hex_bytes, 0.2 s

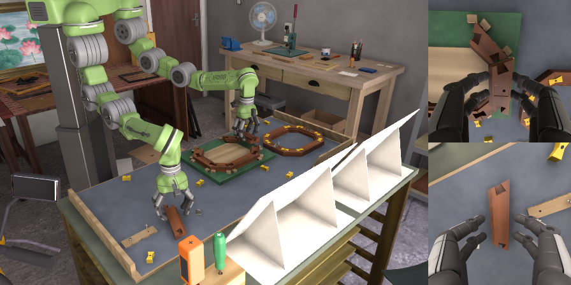R -138 697 874, 0 100 0, -94 0 -34, 49, tips 18 -33 146, 18 33 147, -18 32 146, -18 -33 146. L 127 677 1366, 0 100 -1, 76 0 64, 34, tips 18 25 146, 18 -25 146, -18 -25 146, -18 25 146. Base. Camera 1633, -1 46 89, 100 2 0

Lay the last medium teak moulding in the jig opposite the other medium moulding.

8008008008008008009BB8008008008008008008008008008008008007FA7FD8148008037F2D7B800800800800800800800800800800800800800800800
